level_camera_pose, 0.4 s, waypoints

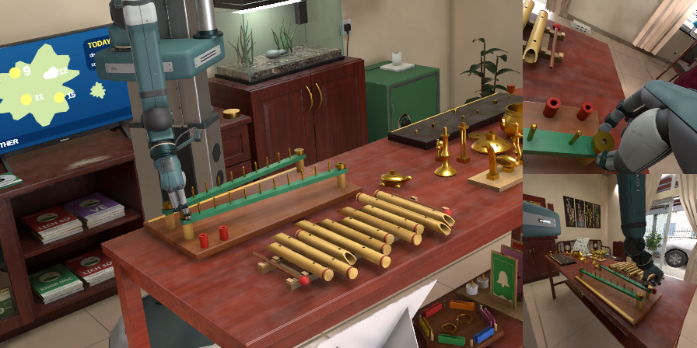R -247 683 1577, 15 99 0, 4 0 -100, 9, tips 6 29 123, 21 62 125, 6 44 70. Base. Camera 1551, -4 36 93, 100 10 0
R438671644515599500504500400009t500500500i500500500m500500500 B500500500

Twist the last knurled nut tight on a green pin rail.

R438671644515599500504500400016t511494500i494506500
